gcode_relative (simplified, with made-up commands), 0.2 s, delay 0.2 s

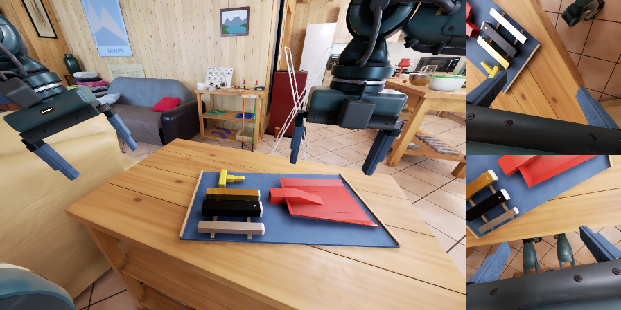R 411 -64 273, 0 0 -100, 0 -100 0, 110. L 317 357 260, 15 -30 -94, -61 72 -32, 110. Base. Camera 116 26 435, 83 25 -50, 29 -96 0

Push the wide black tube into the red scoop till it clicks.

T2 G91 G1 X19.6 Y-8.1 Z-21.9 A-6.6 B3.7 C8.4 S110.0
